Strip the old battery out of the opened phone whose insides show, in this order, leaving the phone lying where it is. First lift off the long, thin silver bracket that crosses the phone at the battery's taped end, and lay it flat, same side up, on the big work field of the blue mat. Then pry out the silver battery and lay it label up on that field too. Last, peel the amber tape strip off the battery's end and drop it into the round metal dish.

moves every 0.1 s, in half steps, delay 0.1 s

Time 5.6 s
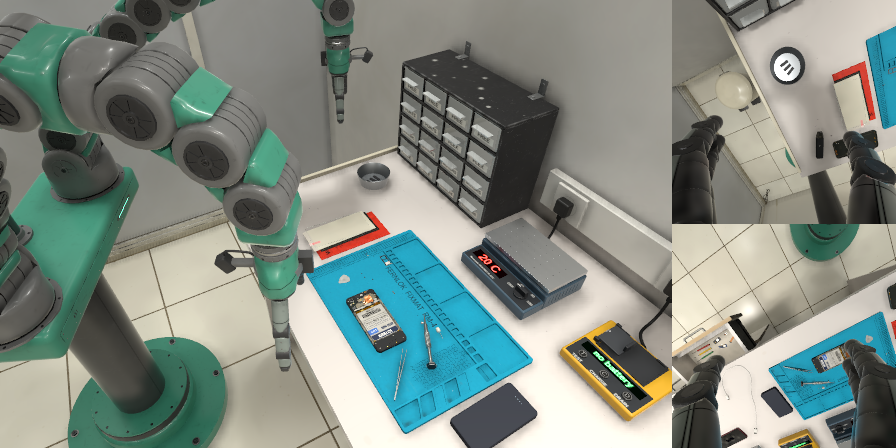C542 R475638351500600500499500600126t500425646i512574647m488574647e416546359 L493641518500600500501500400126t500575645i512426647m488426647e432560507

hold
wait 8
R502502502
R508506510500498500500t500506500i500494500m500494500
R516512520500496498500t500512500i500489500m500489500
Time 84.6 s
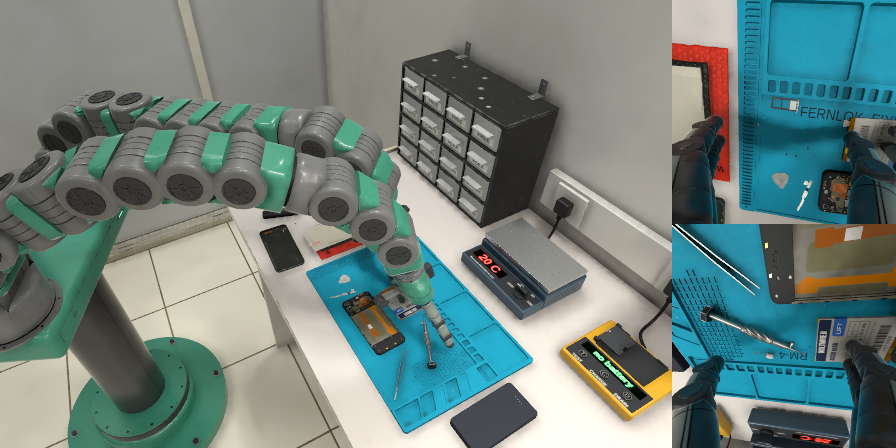C542 R536696390530595500455515588126t500425645i512574646m488575647e459600389 L513696432500599512549510414126t500575645i512426647m488426647e454617444

L502500500
hold
hold
Ri500500501 L500504498
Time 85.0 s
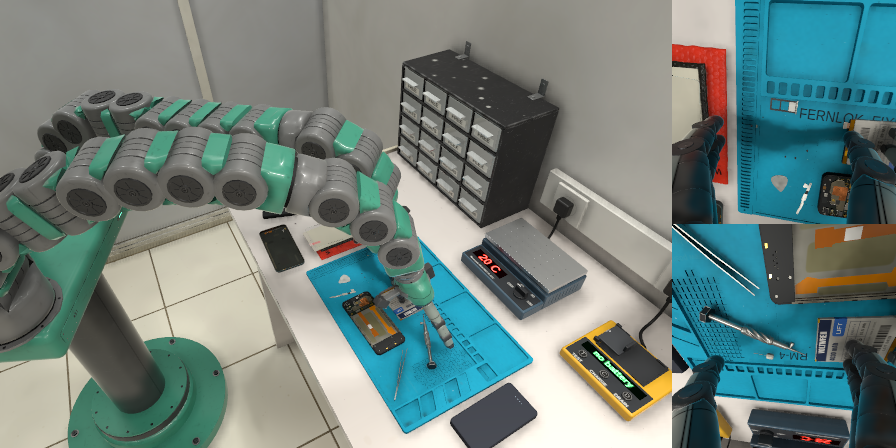C542 R536696390530596500455514588126t500425645i512574646m488575647e459600389 L513696432501599512549510414126t500575645i512426647m488426647e453617444

L500510498
L500512500
L500508500
L496506499502498500500
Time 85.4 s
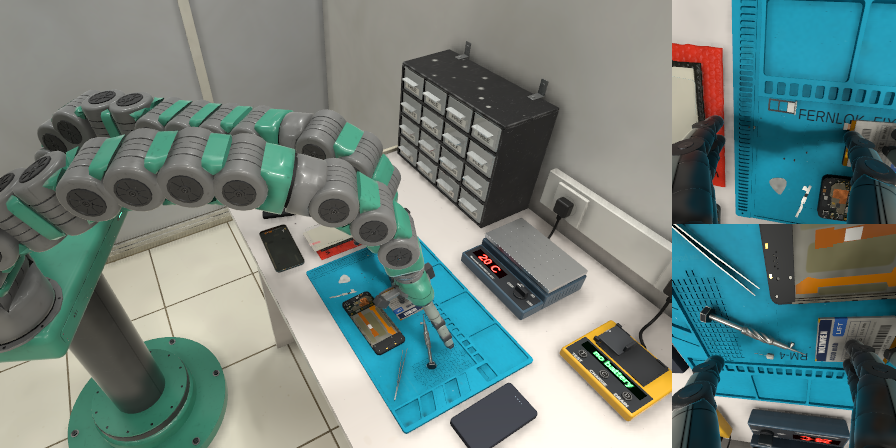C542 R536696390530596500455514588126t500425645i512574647m488575647e459600389 L513698432501599512549510413126t500575645i512426647m488426647e454617444

L493506496
L489506495
R500508502 L487506493
Ri500499499
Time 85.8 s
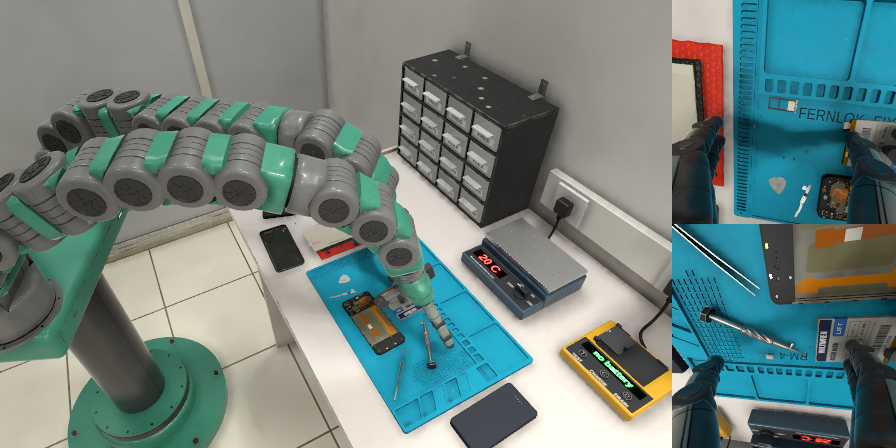C542 R536696390529596500455514588126t500425645i512574647m488575647e459600389 L512698432502599512550509414126t500577645i512426647m488426647e452614444

Lt500497501
hold
hold
L496504501t500497502
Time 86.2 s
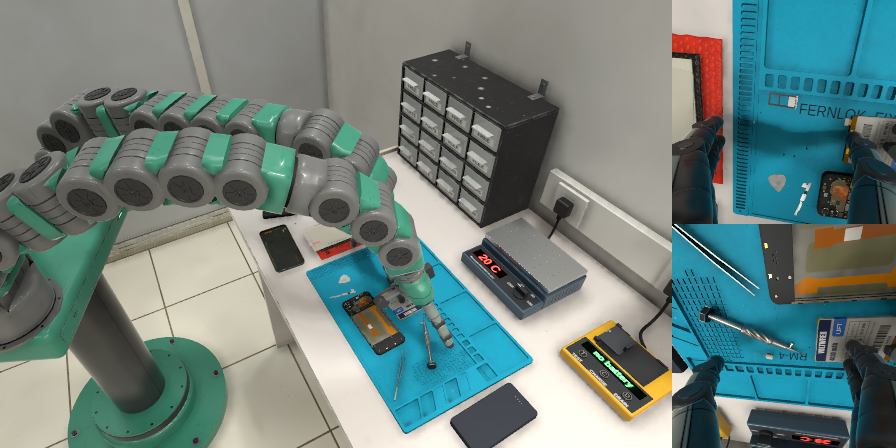C542 R536696390529596500454514588126t500425645i512574646m488575647e459600389 L511698431502599511551509414126t500577645i512426647m488426647e452614443

L493504503
Ri500499501 L489504502t500496502
L490504498
L489504495t500495502
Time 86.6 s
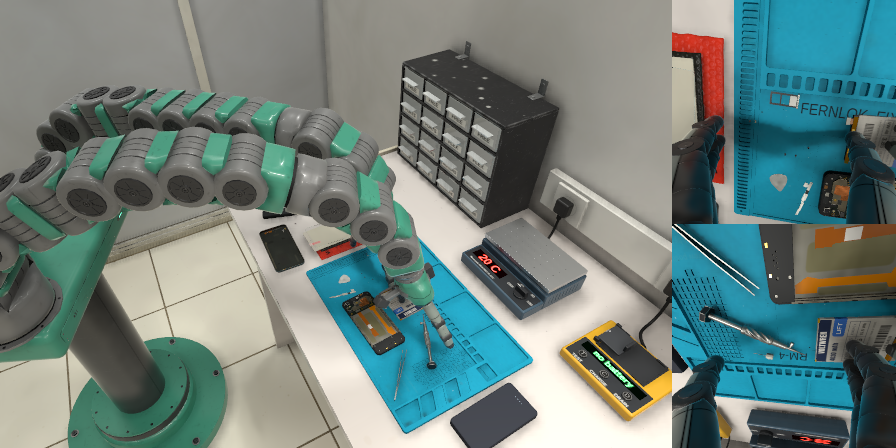C542 R536696390530596500454514588126t500425645i512574646m488575647e459600389 L510698431502599511550509414126t500577645i512426647m488426647e451612444

Ri500499501 L491504496t500495502
L493504496
Ri500499501
Ri500499501
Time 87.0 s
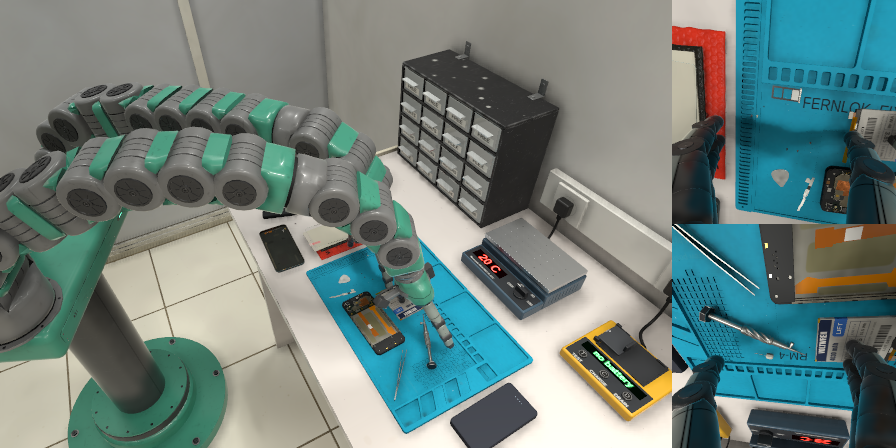C542 R536696390529596500454514588126t500425645i512574646m488575647e459600389 L509698431502599512550509414126t500575646i512426647m488426647e451610443

Lt500496501
hold
Lt500496501
L498504498
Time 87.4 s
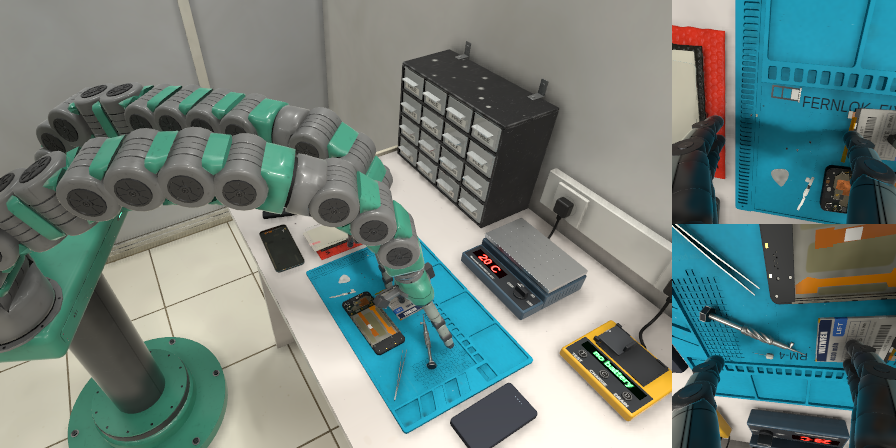C542 R536696390529596500454514588126t500425645i512574647m488575647e459600389 L509698431502599512550509414126t500575645i512426647m488426647e451610443

L497504495
L495504493
Ri500498501 L495504493
hold
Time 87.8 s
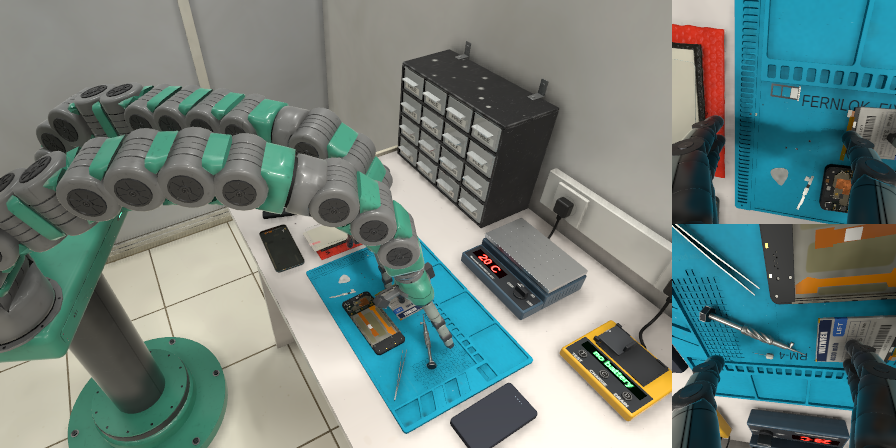C542 R536696390529596500454514588126t500425645i512574647m488575647e459600389 L509698430502599512550509414126t500573646i512426647m488426647e451610443

L497504497t500499501
hold
Lt500500501
hold
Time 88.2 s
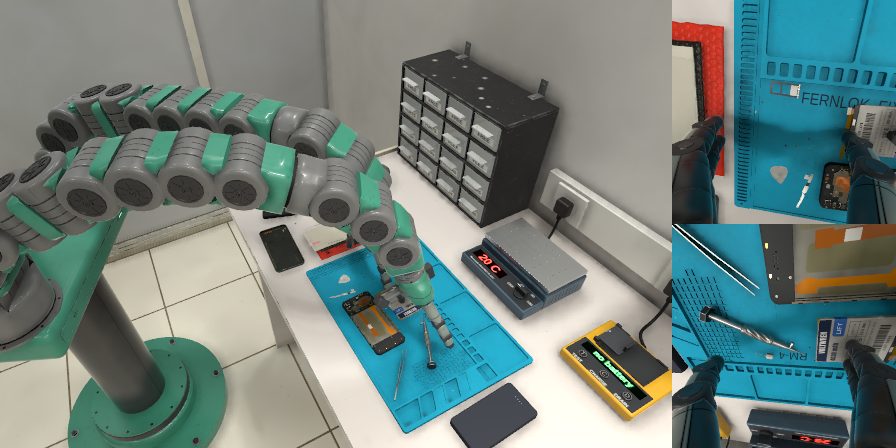C542 R536696390529596500454514588126t500425645i512574647m488575647e459600389 L508698430502599512550509414126t500573646i512426647m488426647e450610442

Ri500498500
L498500500t500501499
R500506500 L498494500
L498488502
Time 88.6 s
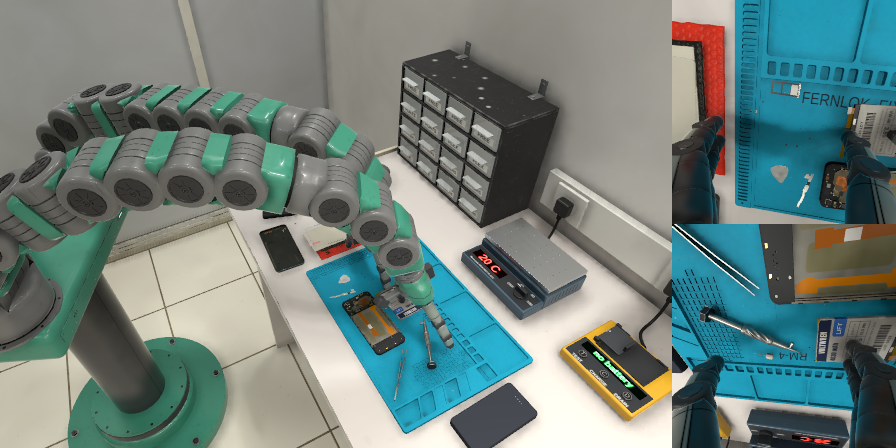C542 R536696390529596500454514588126t500425645i512574646m488575647e459600389 L508697430501599512550510414126t500573647i512426647m488426647e450610442

R500504500 L500482502t500502499
R502504502 L499480504
R505504503 L497478505
R508504500 L496476507
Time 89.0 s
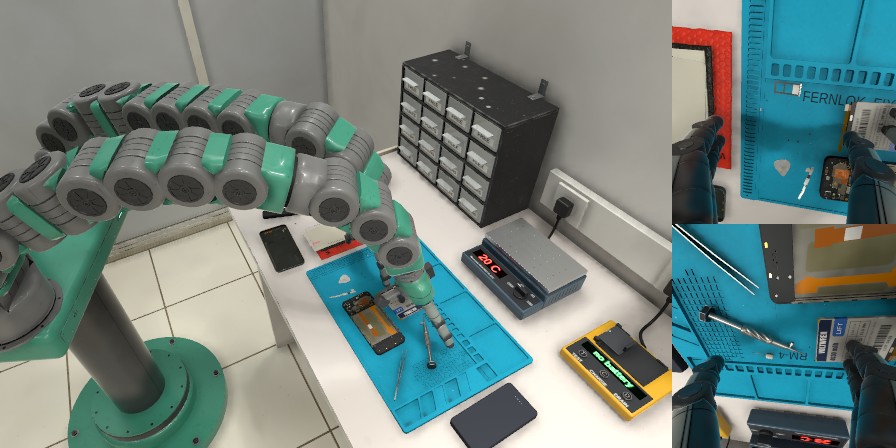C542 R536696390529596500454514588126t500425645i512574646m488575647e459600389 L508693431501599512550510414126t500575646i512426647m488426647e450607443

R507504495 L494472509
R508504492i500497502 L491468512
R509504490 L488466518
R507502489i500494503 L482470525
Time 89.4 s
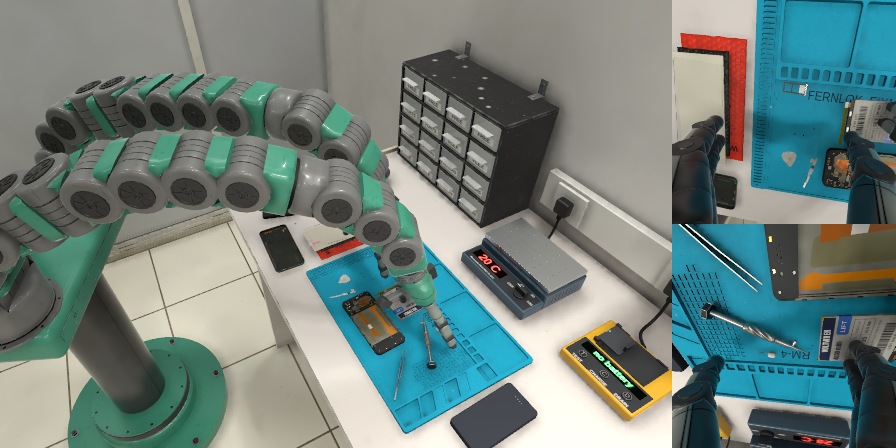C542 R537696389529596500454514588126t500425645i512578645m488575647e460601389 L506688433501599512550510414126t500575645i512426647m488426647e448602444

R506502491i500492503 L479474528
R503498495i500490504 L476478532
R502494498 L474486533
R500484500i500491503 L476490532
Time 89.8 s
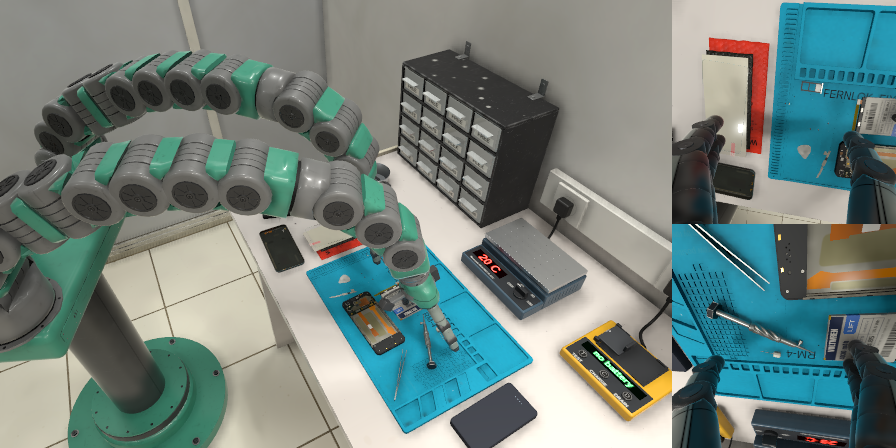C542 R538695388530596499455515588126t500425645i512573647m488575647e460602388 L501683440501599512550510414126t500575645i512426647m488426647e444591449

R500474502i500495502 L479490528
R497464503i500502499 L482492527
R496460507i500505498 L480496524
R493464513 L485494519
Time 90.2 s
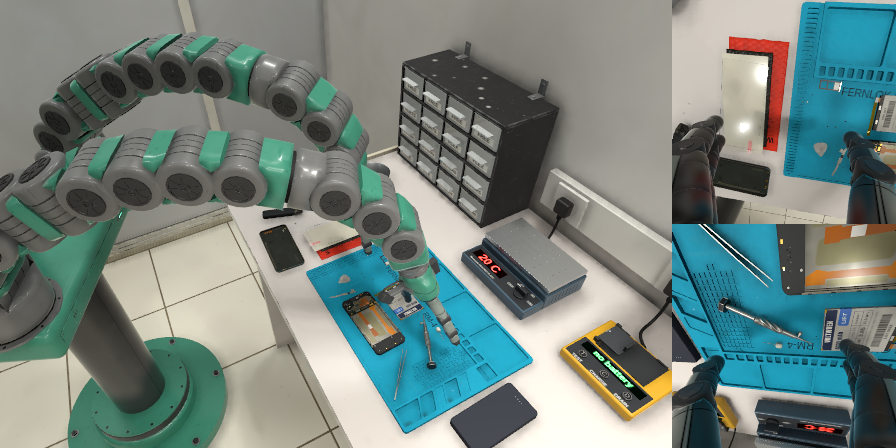C542 R537689388530595499455516588126t500425645i512571648m488575647e458597389 L497682445501599512550510414126t500575645i512426647m488426647e441585452

R492470517 L491494514
R493482511 L494496509
hold
R500498500i500501500
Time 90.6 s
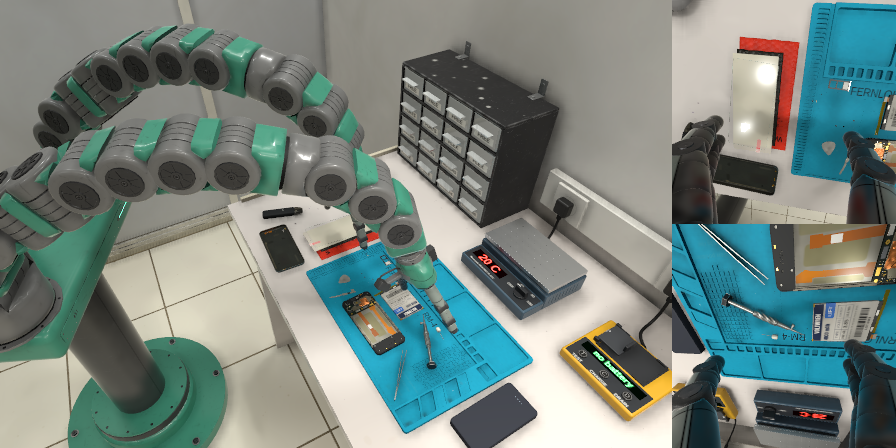C542 R536685391530595498455516588126t500425645i512574647m488575647e457593390 L495681447501599513550510414126t500575645i512426647m488426647e440583454

hold
L502502498
L511512488
L524522477
L535532465
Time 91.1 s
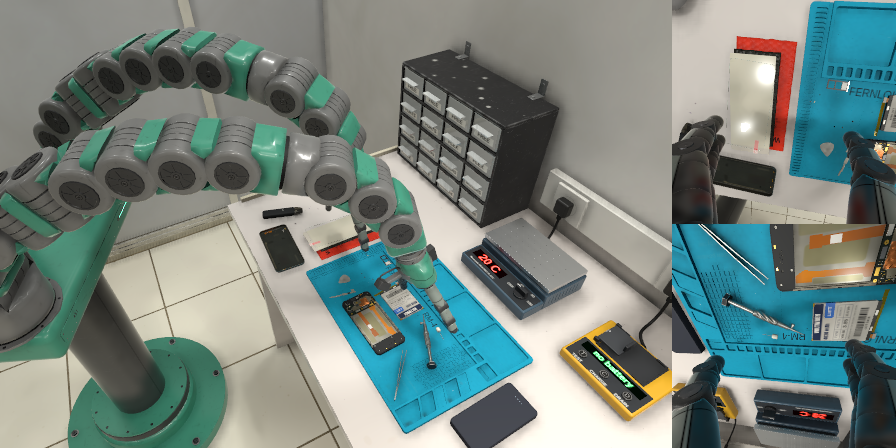C542 R536685391530595499455516588126t500425645i512574647m488575647e457593390 L497682445501599513550511414126t500575645i512426647m488426647e441585453

L544536459
L542544458
L541542462
L529544472
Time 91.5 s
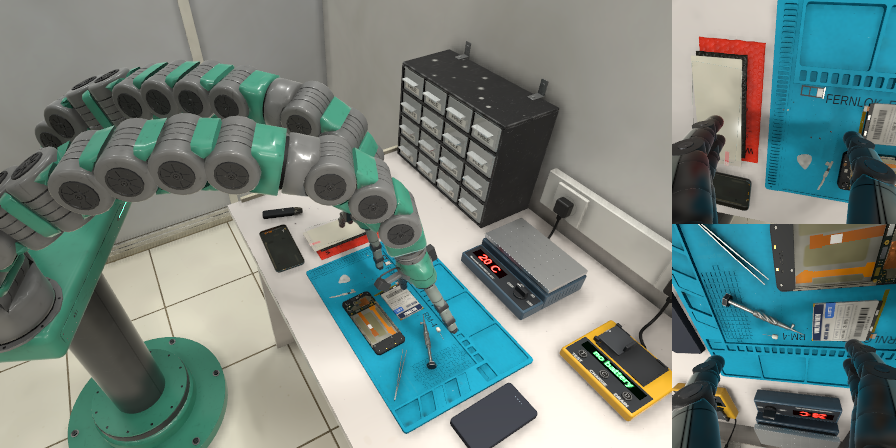C542 R536685391530595498455516588126t500425645i512574647m488575647e457593390 L505689437500599513550511414126t500575645i512426647m488426647e447598448

L519542480
L509534488
L506524493
L505514495
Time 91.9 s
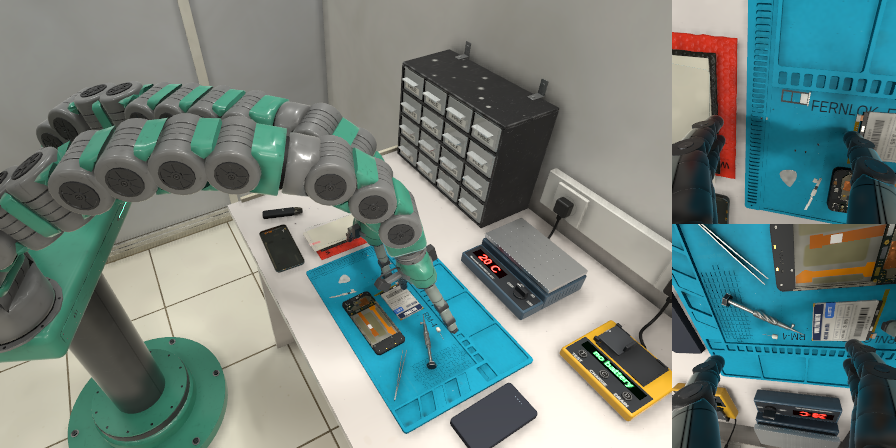C542 R536685391530595499455516588126t500425645i512574647m488575647e457593390 L509697434501599513550511414126t500575645i512426647m488426647e451610444

L504504493
L504500491
L504500491
L506500491
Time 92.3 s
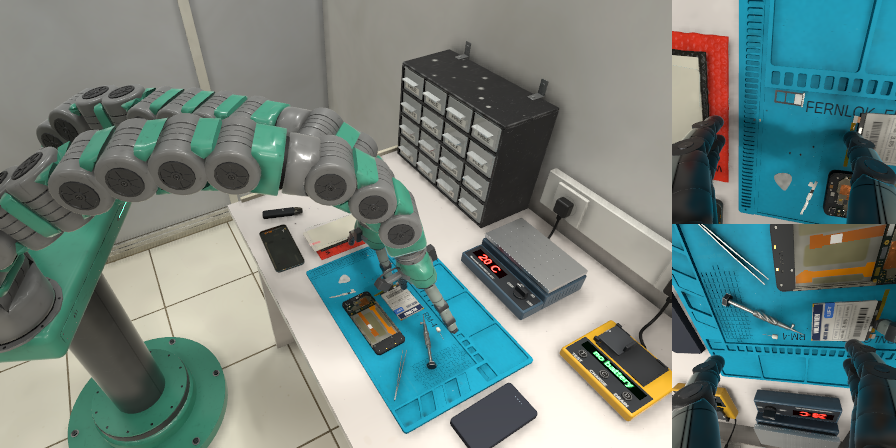C542 R536685391530595499455516588126t500425645i512574647m488575647e457593390 L510698432501599513550510414126t500575645i512426647m488426647e452612444

L504500491
L504500491
L506500491
hold
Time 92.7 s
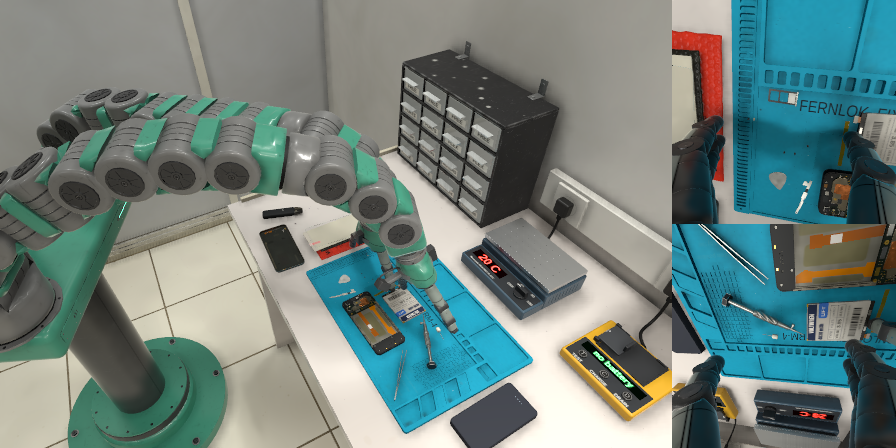C542 R536685391530595499455516588126t500425645i512574647m488575647e457593390 L511698430501599513550511414126t500575645i512426647m488426647e452614442

L500502498
L494500501
L489498502
L483496502
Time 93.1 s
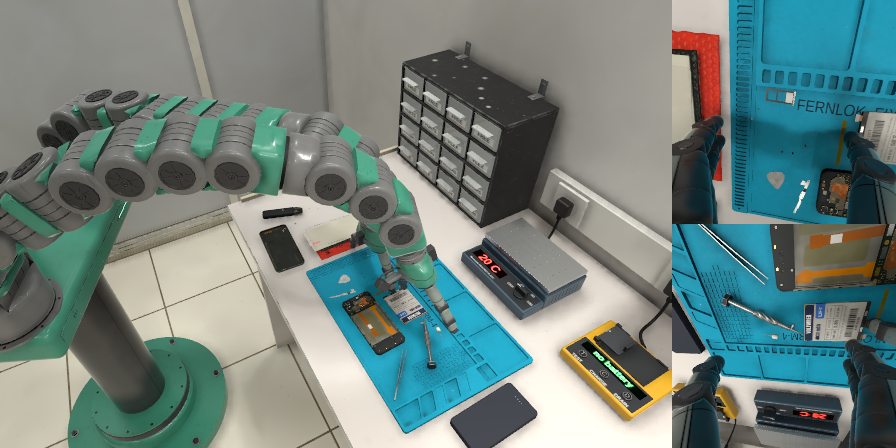C542 R536685391530595499455516588126t500425645i512574647m488575647e457593390 L510698430501599513550511414126t500575645i512426647m488426647e452615442

L481496504
L483498502
hold
hold
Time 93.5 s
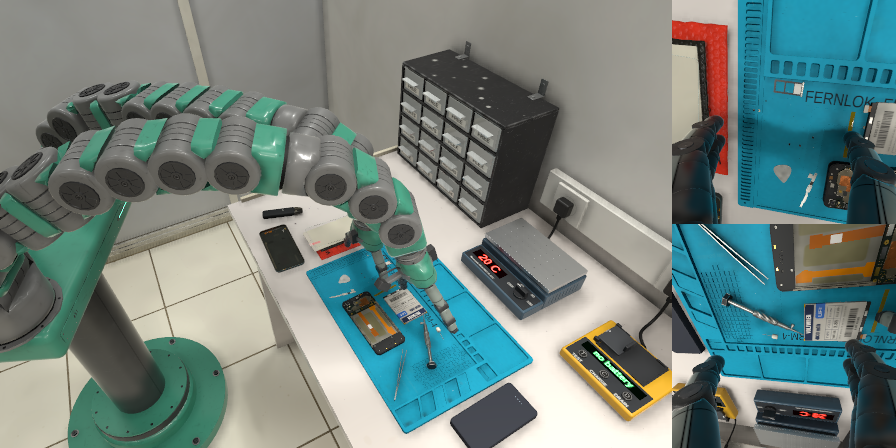C542 R536685391530595499455516588126t500425645i512574647m488575647e457593390 L507698431501599512550510414126t500575645i512426647m488426647e450609442

hold
L500504500
L500506500
L500506500
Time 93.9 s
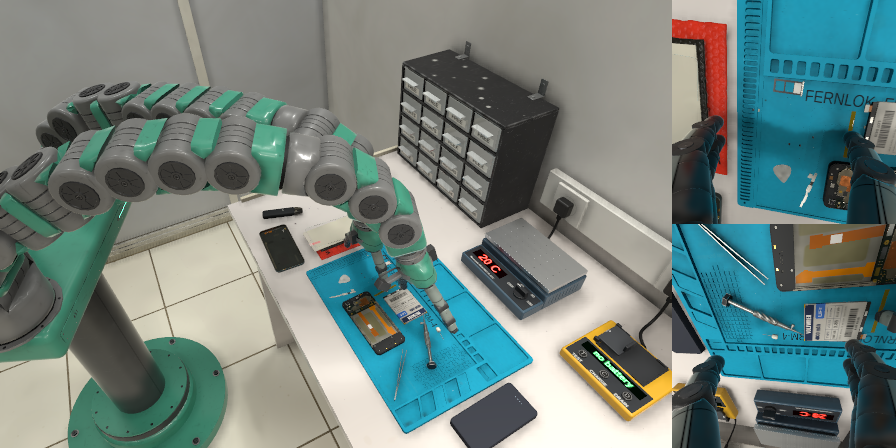C542 R536685391530595499455516588126t500425645i512574647m488575647e457593390 L507698430501599513550510414126t500575645i512426647m488426647e450609442

L502504500
L502504502
L501502506
L500502510
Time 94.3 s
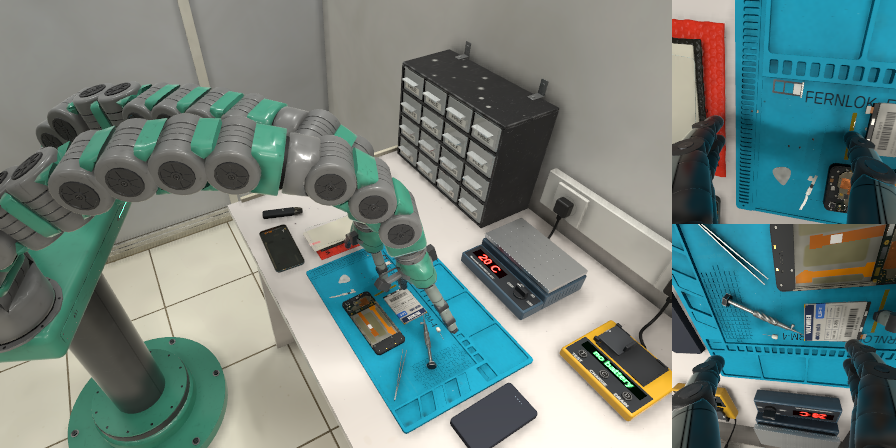C542 R536685391530595499455516588126t500425645i512574647m488575647e457593390 L508699431501599512550510414126t500576645i512426647m488426647e450610443

L501502515
L500502516t500499501
L500500518t500498501
L498500518
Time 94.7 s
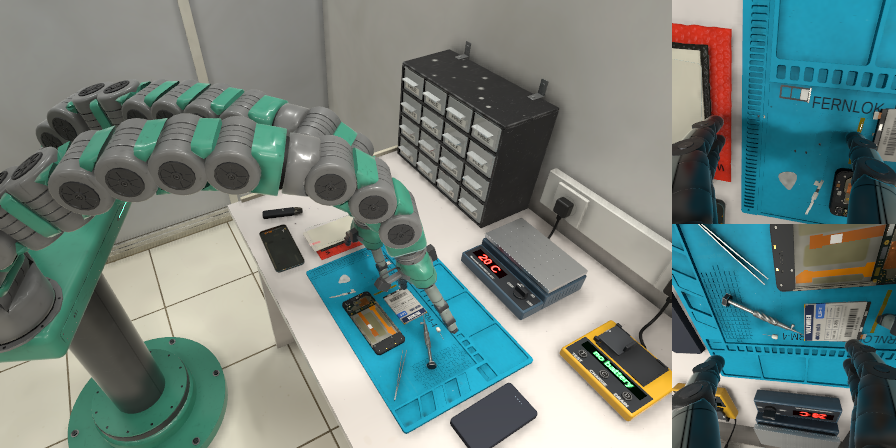C542 R536685391530595499455516588126t500425645i512574647m488575647e457593390 L508699433501599512550510414126t500578644i512426647m488426647e450609444

L498500518t500495502
L498498516
L501500515
Lt500497501
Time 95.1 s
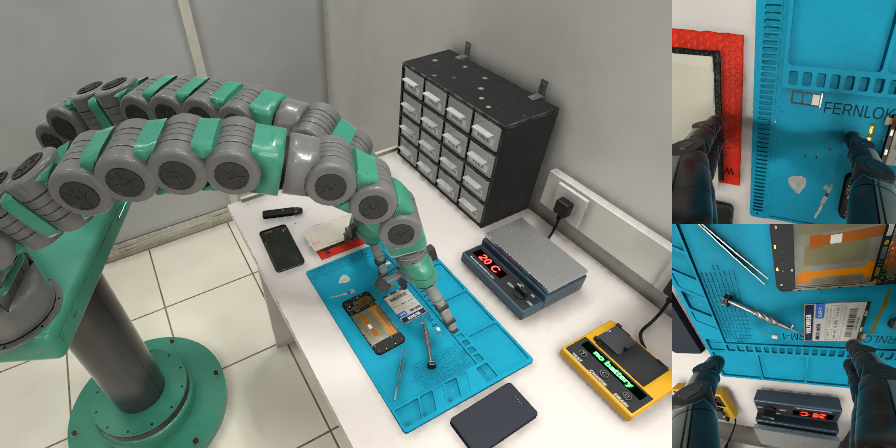C542 R536685391530595499455516588126t500425645i512574647m488575647e457593390 L507699437501599512550510414126t500575646i512426647m488426647e450607447

L499502504
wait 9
Lt500499500
hold
hold
hold
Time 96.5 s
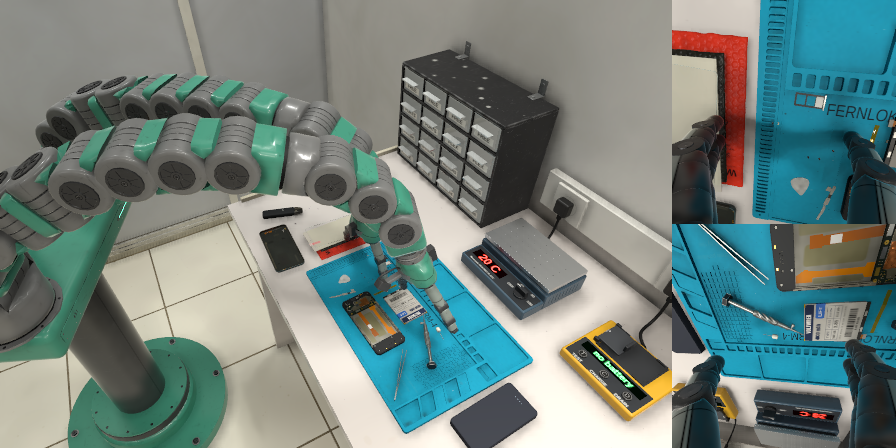C542 R536685391530595499455516588126t500425645i512574647m488575647e457593390 L507699438501599512550510414126t500575645i512426647m488426647e450606447

R497500505502508502500t500506500i500494500m500494500 L500494500
R493500513503518503500t500512500i500489500m500488500 L500488502
R488500516505524505500t500512500i500489500m500489499 L499478504
R488502518505526505500t500510500i500490499m500491499 L496470507t500501500
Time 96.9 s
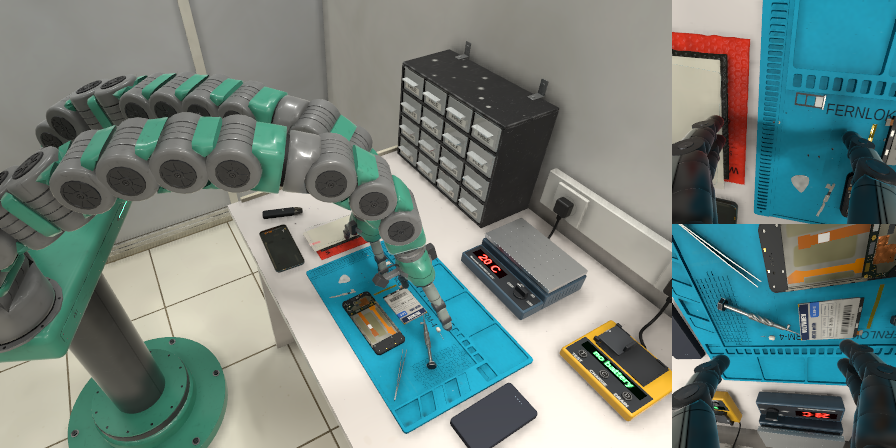C542 R535685393528596498464513592112t500435646i512564647m488564647e457593392 L507696438501599512550510414126t500574646i512426647m488426647e450605447

R488502518505526507500t500507500i500489499m500490499 L493454515
R487502520505526507500t500506500i500489500m500489500 L486442524498500502500
R486502517505528507500t500505500i500488500m500488500 L477432540
R485502519505528507500t500506500i500487500m500488500 L467428556498500502500
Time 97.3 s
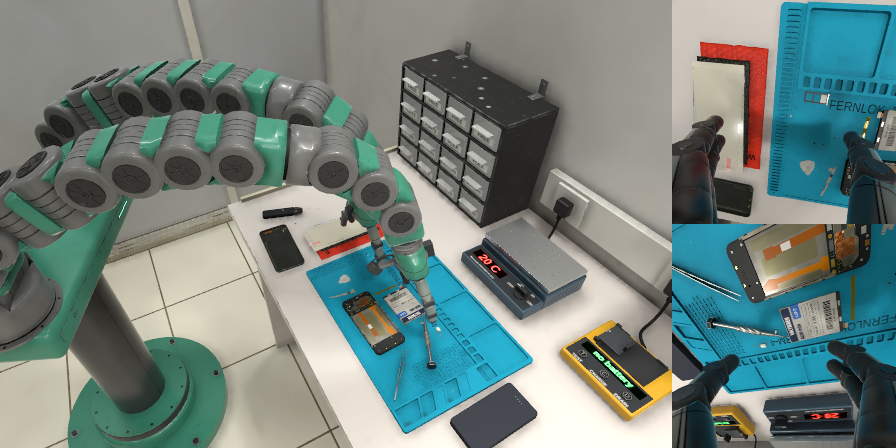C542 R532685396523597496481508598092t500443646i512552647m488552647e457594395 L504685443501599511550509414126t500575645i512426647m488426647e446594451

R487502520505528505500t500507500i500488500m500488500 L455444574498500502500
R487502520505528505500t500508500i500488500m500488500 L448460585
R488502518505528505500t500508500i500488500m500488500 L440478593498500502500
R488502516505526507500t500509500i500488500m500488500 L437484596497500503500
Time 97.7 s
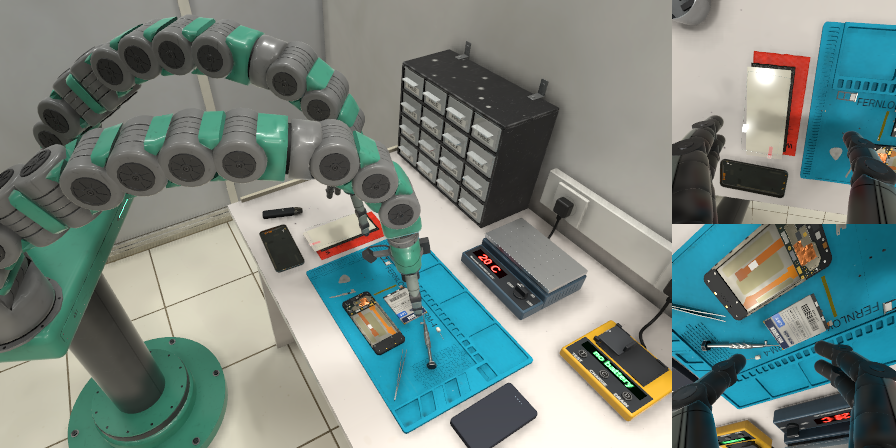C542 R530685400519598496499505600072t500450646i512539647m488540647e457594398 L495677457502600510550508414126t500575645i512426647m488426647e440581460

R486502517505526507500t500509500i500488500m500488500 L437484596497500503500
R486502517505528505500t500509500i500495500m500490500 L439488597497500503500
R486502517505528505500t500511500i500495500m500495500 L441484597498500502500
R488504518505528507500t500512500i500496500m500496500 L439488597498500502500
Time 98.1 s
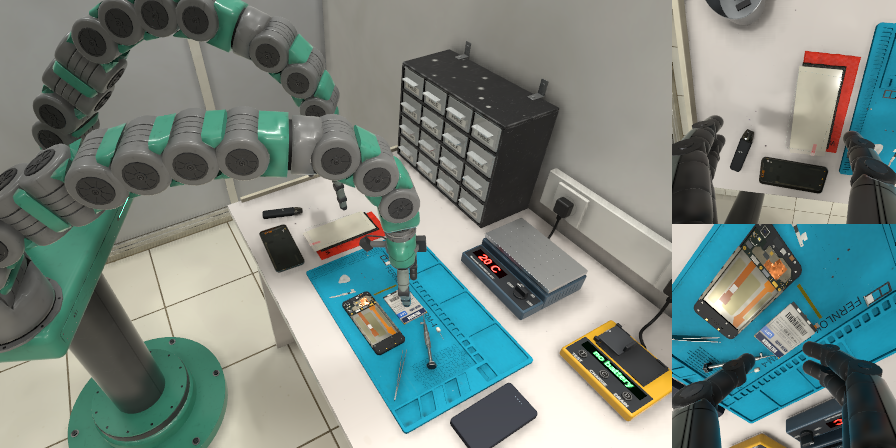C542 R527685403514599496518502598050t500461646i512528647m488527647e458595401 L483675477501600507550506413126t500575645i512426647m488426647e431570476

R485504519505526507500t500512500 L437484596498500502500
R485502519505526507500t500506499i500494499m500493499 L439488597498500502500
R488498518505528505500t500502500i500499500m500499500 L437486596497500503500
R490500518505528505500t500502500 L439486597497500503500
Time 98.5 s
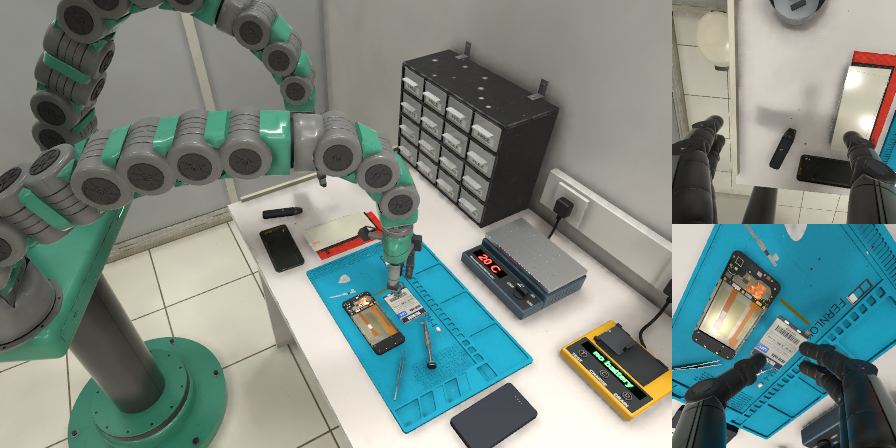C542 R523686407508600497539499592033t500472645i512523646m488522646e458597403 L469672499501600505550503413126t500575645i512426647m488426647e419561497

R488500518505528505500t500502500 L439488597
R486500517505528505500 L439488597498500502500
R486500517505526505500m500501500 L441486597
R488502518505526507500e499512514 L439488595498500502500
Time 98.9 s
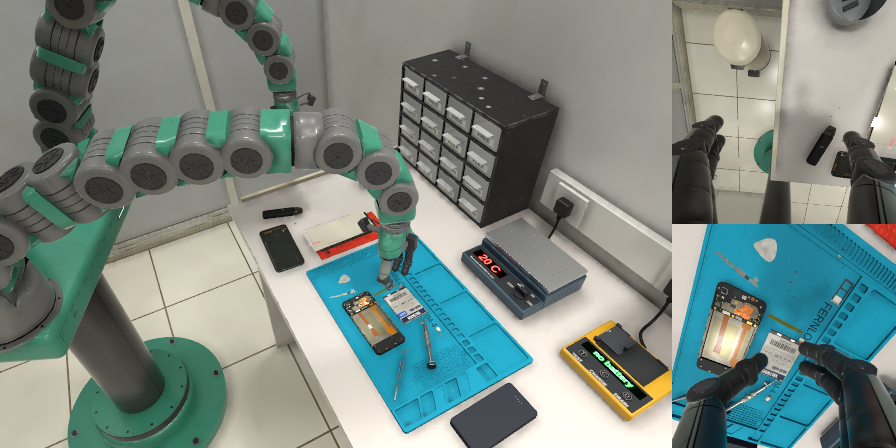C542 R520686411504600500556498583033t500474646i512524647m488524647e458597405 L456669518501600502550502413126t500575645i512426647m488426647e409557513

R488502518505528507500 L443488590498500502500
R485502519505528507500 L448488585498500502500
R486502517505526505500 L455490572e457496564
R488504516505524505500 L462492561500500502500e463498553
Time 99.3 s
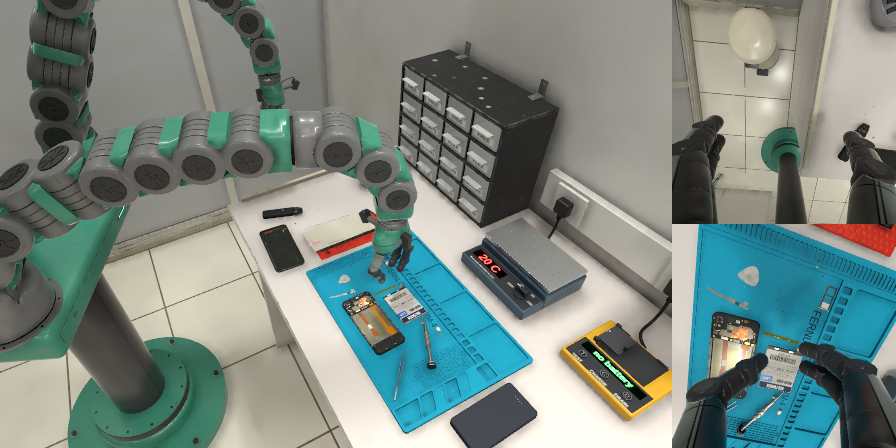C542 R518687414500600503569498572033t500474645i512524647m488524647e458599407 L446667534501600501549500413126t500575645i512426647m488426647e401555525

R494512509503516505500 L469494548
R497522503502508502500 L477496538500500502500
R500530500500502500500 L487498522
R500532500
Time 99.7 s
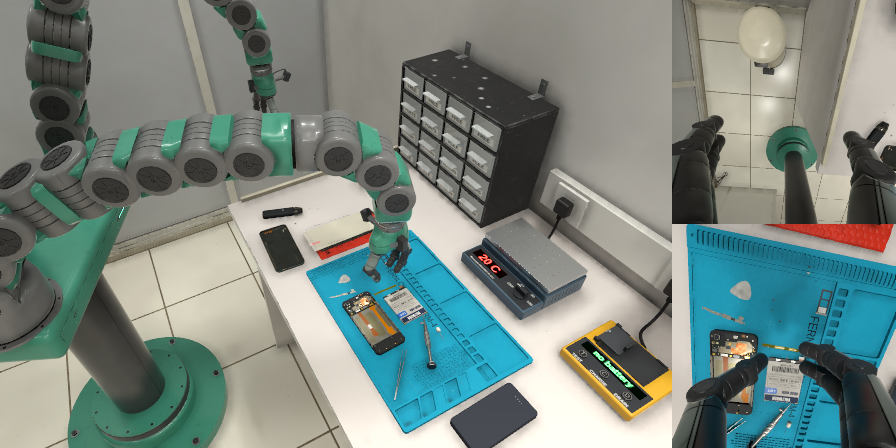C542 R517690416498600505576499565033t500474645i512524647m488524647e458601407 L440666543500600500549500413126t500575645i512426647m488426647e394554534

R500532500
R498530500
R498524500
R500516500
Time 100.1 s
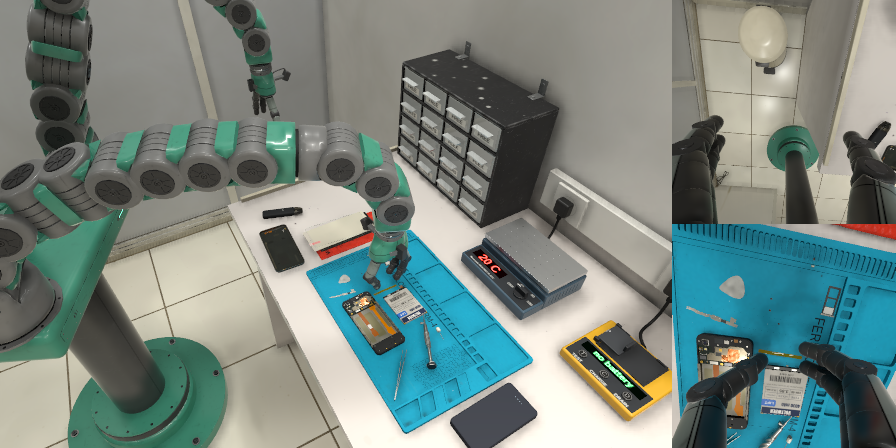C542 R517696416498600504576499565033t500474645i512524647m488524647e459604408 L440666544500600500549500413126t500575645i512426647m488426647e393554534

R500508500
hold
R500500500
hold
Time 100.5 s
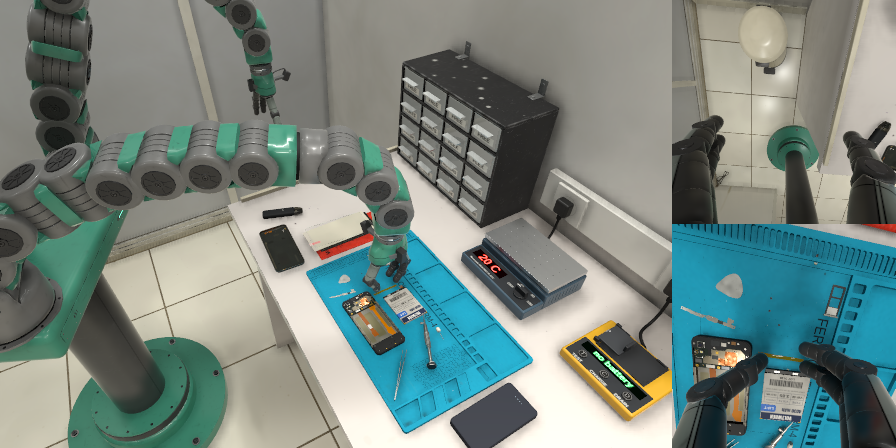C542 R517697416498600504576499565033t500474645i512524647m488524647e459605408 L440666543500600500549500413126t500575645i512426647m488426647e393554534

Rt500498500i500503500m500503500
R502506500500502500500
R504510501500504498500t500498500
R502512500
R500508500500502500500
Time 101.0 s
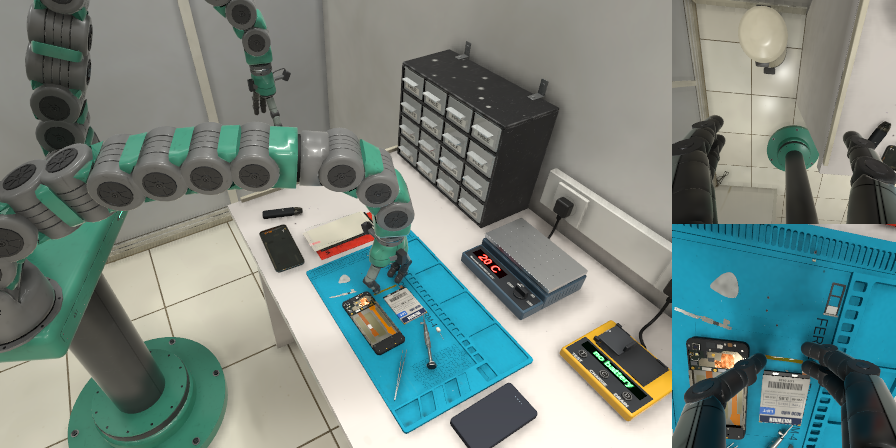C542 R517699416499600505577498564038t500472646i512527647m488527647e459606408 L440666543500600500549500413126t500575645i512426647m488426647e393554534

R500508500
R502506500
R500506500
R500508500
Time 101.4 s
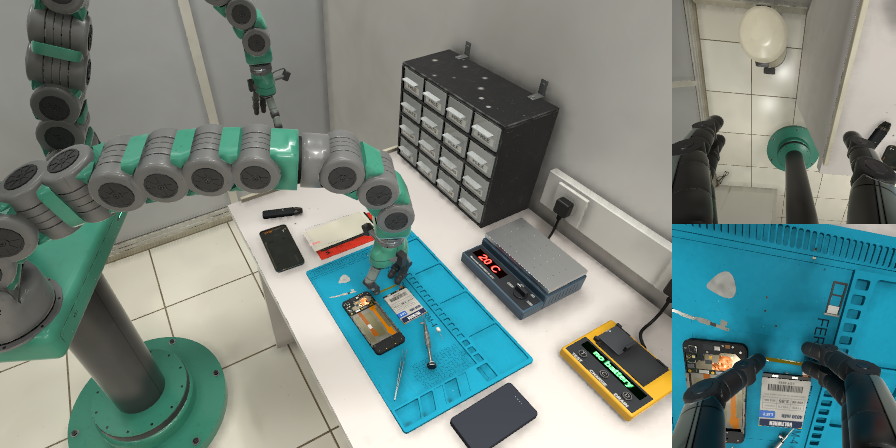C542 R517700416498600504577499563038t500472645i512527647m488527646e460607408 L440666543500600500549500413126t500575645i512426647m488426647e393554534

hold
hold
R498508500500498500500t500504500i500495500m500496500
R495508497500494500500
R493508496502492498500t500504500i500495500
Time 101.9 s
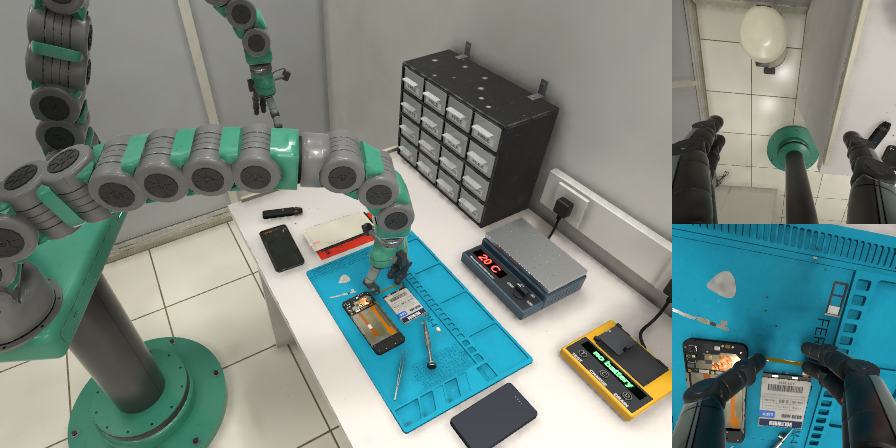C542 R517700416498600504576499565035t500473645i512524647m488527646e460607408 L440666543500600500549500413126t500575645i512426647m488426647e393554534

R493508496502492500500t500504500i500495500m500495500
R493508496502492500500t500504500i500495500m500495500
R493508496500490500500t500504501m500499500
R491508496500492500500i500498500
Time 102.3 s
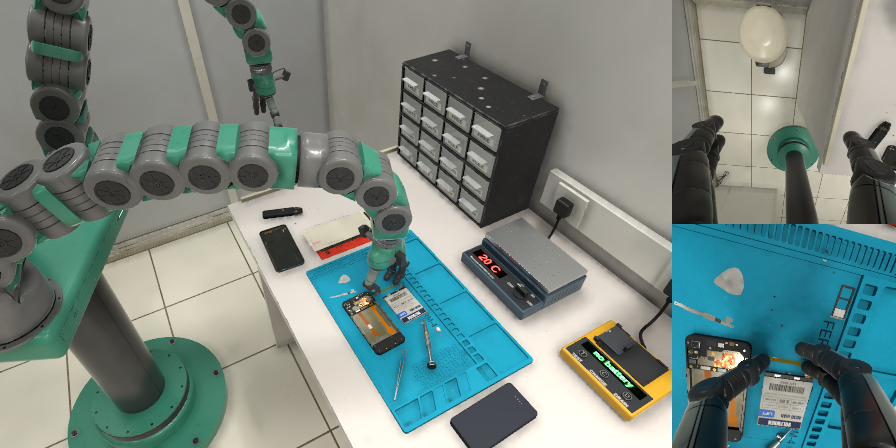C542 R516700416499600505573497568029t500477645i512519647m488527647e459606407 L440666543500600500549500413126t500575645i512426647m488426647e393554534

Rt500499500m500497499
R496508499502498502500t500503499i500496499m500493499
Rt500506498i500493498m500489498
Rt500508497i500493497m500488497
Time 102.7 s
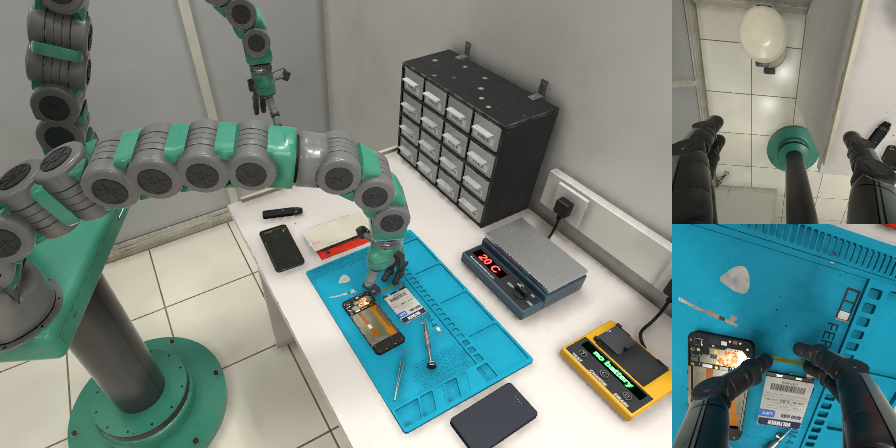C542 R516700415499600505571497570026t500480645i512517646m488528647e459604406 L440666543500600500549500413126t500575645i512426647m488426647e393554534

Ri500495498
Rt500505498i500496499m500489498
R498504500t500505498i500496499m500491498
R498502500500502502500t500507498i500496499m500490498
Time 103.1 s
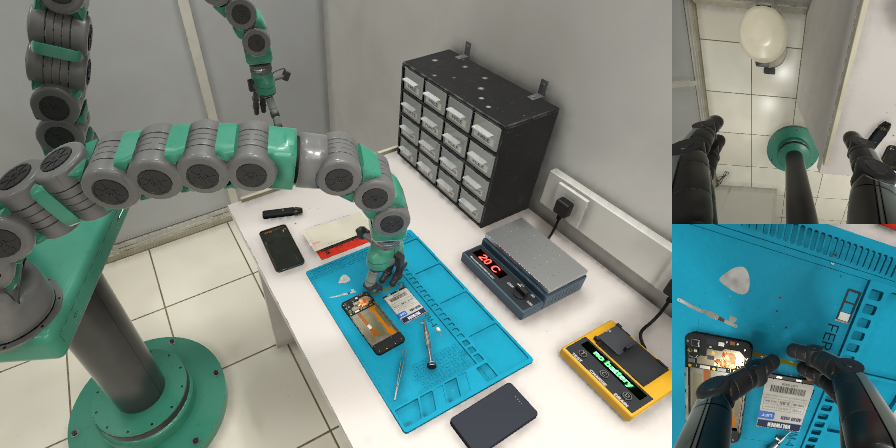C542 R516700415499600505571497571010t500488642i512510644m488520645e459605406 L440666543500600500549500413126t500575645i512426647m488426647e393554534

Rt500504499i500498499
R498500498t500490505i500510503m500502503
R497498497m500505504
R497498497498498502500t500490504i500509503m500507504
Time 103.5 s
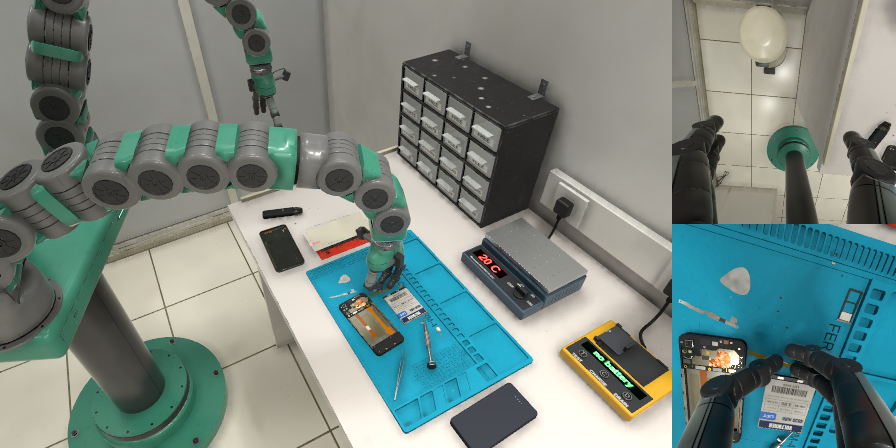C542 R515700415498600505571498570011t500486644i512514645m488515646e459605406 L440666543500600500549500413126t500575645i512426647m488426647e394554534

Rt500493502
Rt500494502m500505502
R500500500m500506502
Rt500495502
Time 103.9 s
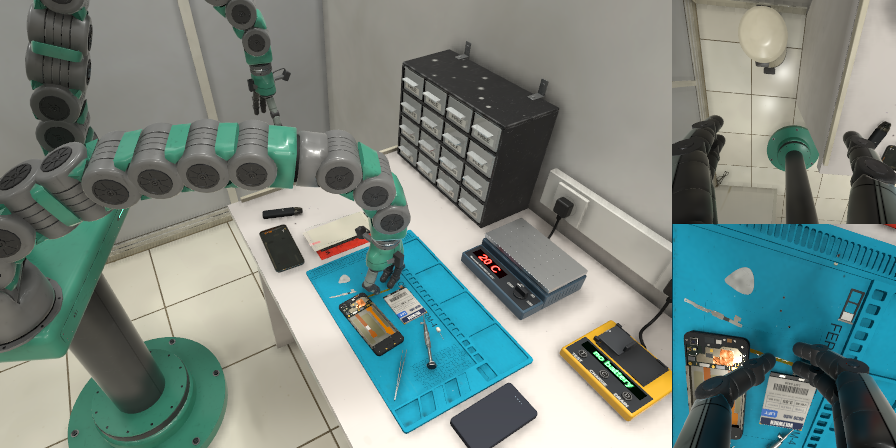C542 R515700415498600504571499571018t500482645i512517646m488516647e459605407 L440666543500600500549500413126t500575645i512426647m488426647e393554534

Rm500505501
hold
hold
R500502498500512500500t500498500m500502500
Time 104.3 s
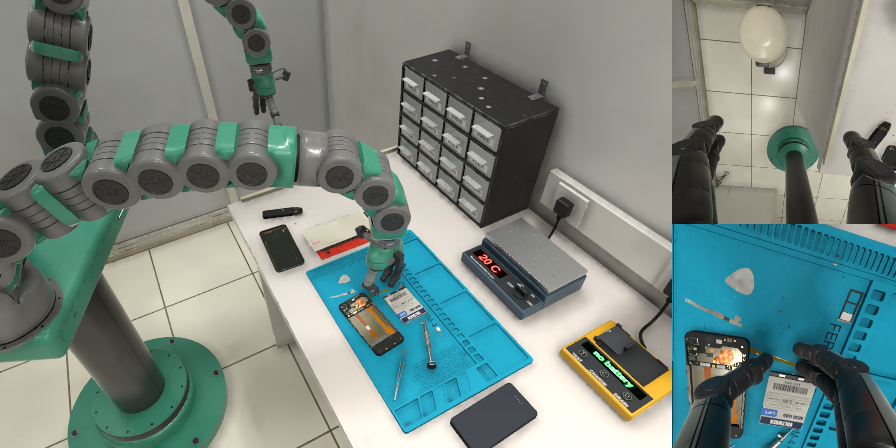C542 R515699415497600504571499571022t500479646i512518646m488520648e459605407 L440666543500600500549500413126t500575645i512426647m488426647e393554534

R500502498502522502500t500499500m500501500
R500502498501518504500
R498502500499508504500m500499499
R498504500497502503500t500501500m500498499
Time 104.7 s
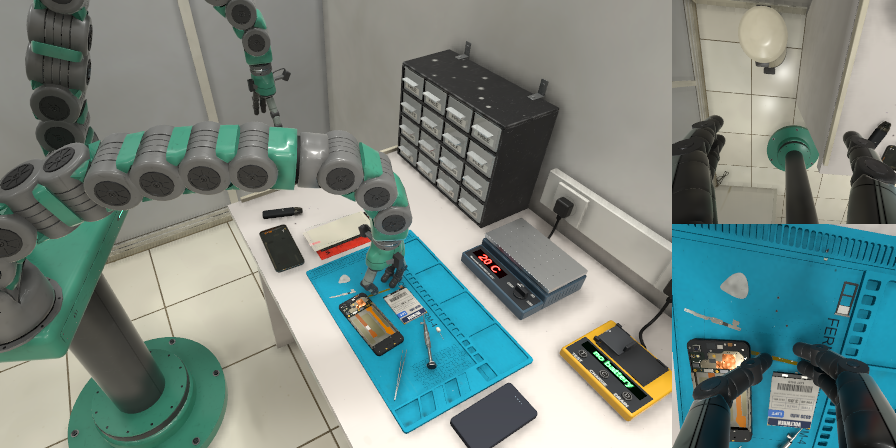C542 R515699415496600504578501563024t500479646i512518646m488522648e459606407 L440666543500600500549500413126t500575645i512426647m488426647e393554534

R497504497497500503500t500502500m500496499
R495504497
R491504496m500495499
R489504495m500494499
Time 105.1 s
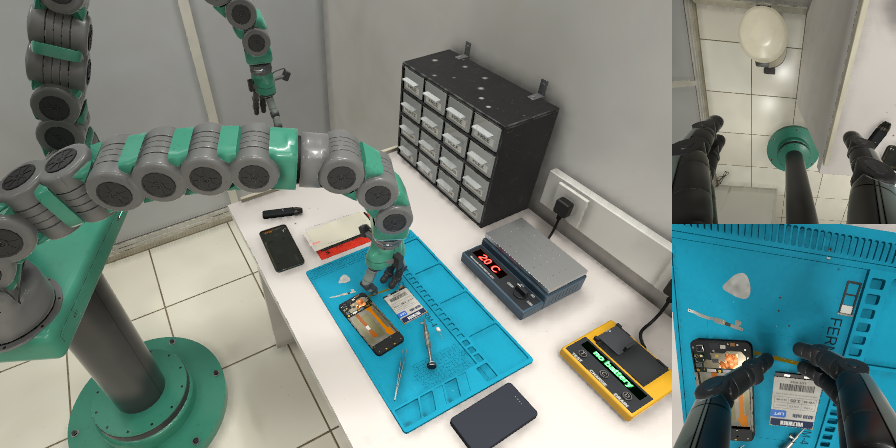C542 R514699414495600503578502563022t500480646i512518646m488522647e460606407 L440666543500600500549500413126t500575645i512426647m488426647e393554534

R491504496
R495504497m500494499
R496502499m500497500
R496502499
